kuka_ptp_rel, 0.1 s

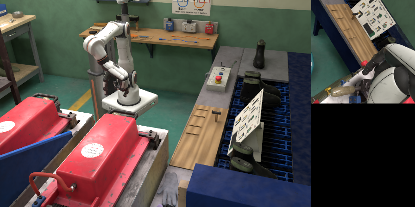R joints 65 0 88 -13 118 -147, 309 -353 1111, -9 -18 -98, 73 66 -19, 52, tips 21 16 176, 21 117 178, 9 62 105, -14 57 94, -31 56 85. Torso joints 400. Base. Camera 1408 -1386 1947, -53 67 -52, 79 61 -3

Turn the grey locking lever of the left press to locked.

END
